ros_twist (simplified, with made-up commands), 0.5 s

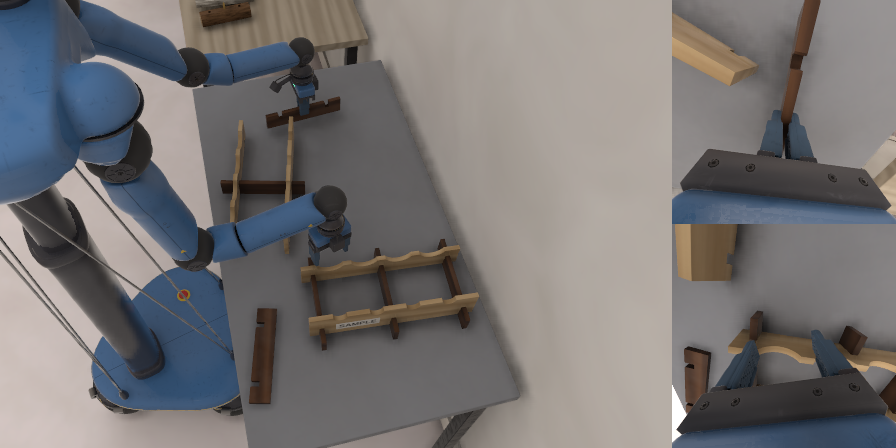R 450 -291 93, 0 0 -100, 100 1 0, 74. L 635 211 63, 0 0 -100, 15 99 0, 11. Base. Camera 76 -939 1383, 28 47 -84, 87 -49 2

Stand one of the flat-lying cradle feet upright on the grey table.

right_twist: {linear: {x: 0.000, y: 0.000, z: 0.000}, angular: {x: 0.00, y: 0.00, z: 0.00}}
right_gripper: {position: 0.075}
left_twist: {linear: {x: -0.001, y: 0.000, z: -0.039}, angular: {x: 0.00, y: 0.00, z: 0.00}}
left_gripper: {position: 0.000}
cmd_vel: {linear: {x: 0.000, y: 0.000}, angular: {z: 0.000}}
